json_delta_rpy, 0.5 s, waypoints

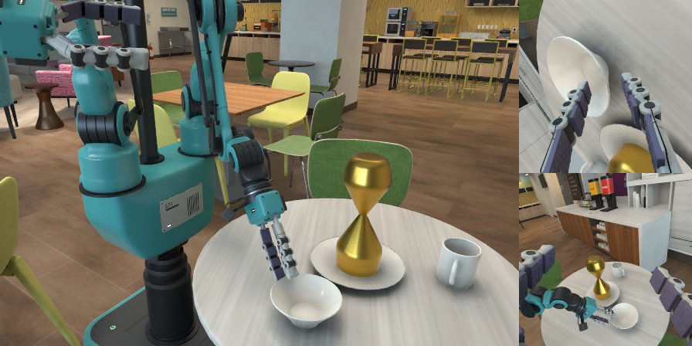R 474 -393 1286, 57 82 -11, 74 -56 -37, 116. L 563 -160 820, 55 -24 -80, -73 32 -61, 42. Camera 909 -752 1311, -53 76 -37, 82 57 1

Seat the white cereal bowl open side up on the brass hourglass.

{"right": {"position": {"x": -0.8, "y": -0.2, "z": 0.7}, "rotation": {"roll": 0.0, "pitch": -0.1, "yaw": 0.1}}, "left": {"position": {"x": 13.5, "y": -6.0, "z": -20.6}, "rotation": {"roll": 0.1, "pitch": 0.1, "yaw": 0.0}}}
